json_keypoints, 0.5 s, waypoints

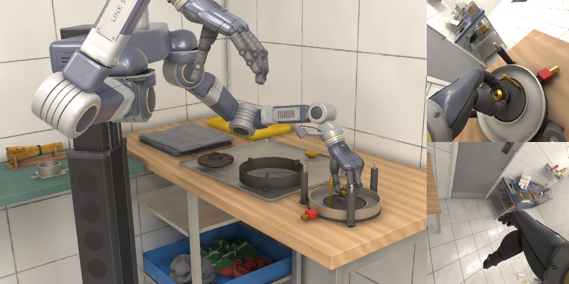R 367 -428 490, 0 0 -100, 100 0 0, 96, tips 15 -12 123, 21 106 124, 4 106 125, -13 107 122, -28 104 102. L 560 159 56, 0 0 -100, -71 71 1, 28, tips 16 -25 124, 24 -68 124, 6 -69 125, -10 -40 58, -22 -42 52. Base. Camera 578 -1342 647, -25 93 -28, 97 25 -4
{"right": {"points": [366.8, -428.5, 610.5, 308.6, -428.5, 490.6, 424.6, -428.4, 490.4], "thumb": [15.0, -12.0, 123.1], "index": [21.1, 105.6, 124.2], "middle": [4.0, 106.3, 125.3], "ring": [-12.5, 106.7, 121.6], "little": [-28.1, 104.4, 102.2]}, "left": {"points": [560.9, 158.9, 175.8, 543.4, 176.3, 55.9, 577.4, 142.4, 55.6], "thumb": [16.5, -25.2, 124.4], "index": [23.8, -67.6, 124.5], "middle": [5.9, -68.9, 125.1], "ring": [-9.8, -40.5, 57.9], "little": [-21.9, -41.8, 52.1]}, "base": [0.0, 0.0, 0.000]}

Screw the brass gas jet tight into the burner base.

{"right": {"points": [367.9, -429.3, 610.0, 309.5, -429.2, 490.2, 425.5, -429.2, 489.9]}, "left": {"points": [562.4, 158.5, 175.7, 537.8, 152.9, 55.8, 586.5, 164.3, 55.7], "thumb": [15.9, -24.4, 124.4], "index": [24.0, -68.3, 125.0], "middle": [5.8, -69.8, 125.0], "ring": [-9.7, -39.7, 63.8], "little": [-21.0, -39.4, 58.9]}, "base": [-0.1, 0.1, 0.000]}
